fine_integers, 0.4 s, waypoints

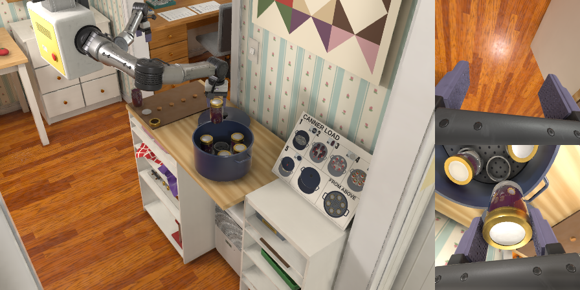R 361 -613 1100, 0 0 -100, -73 69 0, 57. L 595 339 1024, 0 0 -100, 0 -100 0, 94. Base. Camera -654 -1792 2083, 52 60 -62, 76 -66 0
36142,-61334,109958,12410,-28845,18,5664,59519,33861,102413,31416,-4,-7,9400,0,0,0

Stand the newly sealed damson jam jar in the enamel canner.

36161,-64310,110184,14026,-28095,20,4721,59541,33839,102406,31418,-2,-7,9400,0,5,-4
